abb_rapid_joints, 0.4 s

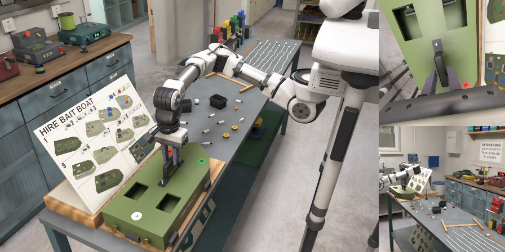R joints 9 107 -87 103 -72 89 4, 591 341 136, -1 0 -100, 100 1 -1, 26. Torso joints 630. Base. Camera 164 1028 790, 39 -74 -55, -89 -45 -2
MoveAbsJ [9.2,107.2,-87.3,103.3,-72.3,88.7,3.6], vmax, fine, tool0;
g_MoveTo 25.8;
Set_torso [629.9];
Set_base [0.0,0.0,0.0];

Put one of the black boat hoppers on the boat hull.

MoveAbsJ [14.4,111.2,-80.5,101.3,-67.0,94.5,-2.0], vmax, fine, tool0;
Set_base [0.0,-0.1,0.0];
